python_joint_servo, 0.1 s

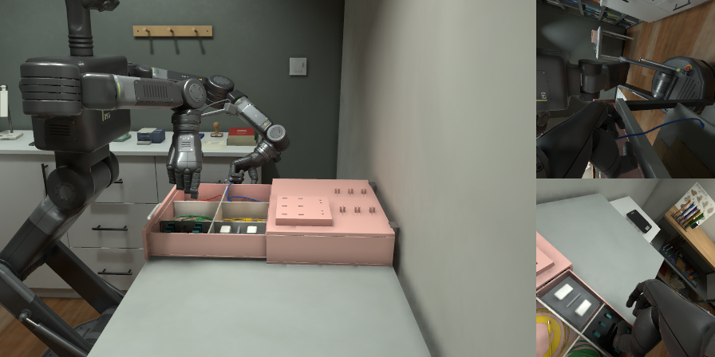R joints 110 60 -110 120 -99 98 -42, 397 -299 964, -4 26 -96, 17 -95 -26, 15, tips 18 26 107, 17 68 108, 6 44 74, -10 40 66, -21 39 59. L joints 82 25 -109 63 -39 87 6, 432 84 827, -7 -64 -77, 99 -11 0, 13, tips 18 -27 106, 17 -67 108, 6 -43 74, -10 -40 66, -21 -39 60. Torso joints 293. Base. Camera 671 -1286 1324, -10 95 -31, 99 11 0
right.servo_j([1.925, 1.041, -1.919, 2.092, -1.728, 1.711, -0.729])
right.gripper.move(0.015)
right.move_thumb(0.018, 0.026, 0.107)
right.move_index(0.017, 0.068, 0.108)
right.move_middle(0.006, 0.044, 0.074)
right.move_ring(-0.010, 0.040, 0.066)
right.move_little(-0.021, 0.039, 0.059)
left.servo_j([1.434, 0.434, -1.898, 1.098, -0.675, 1.526, 0.107])
left.gripper.move(0.013)
left.move_thumb(0.018, -0.027, 0.106)
left.move_index(0.017, -0.067, 0.108)
left.move_middle(0.006, -0.043, 0.074)
left.move_ring(-0.010, -0.040, 0.066)
left.move_little(-0.021, -0.039, 0.060)
torso.move(0.293)
base.move(0.000, 0.000, 0.000)

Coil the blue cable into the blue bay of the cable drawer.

right.move_thumb(0.018, 0.026, 0.106)
left.servo_j([1.416, 0.412, -1.898, 1.084, -0.680, 1.510, 0.106])
left.move_thumb(0.017, -0.027, 0.105)
left.move_index(0.017, -0.067, 0.107)
left.move_ring(-0.010, -0.040, 0.065)
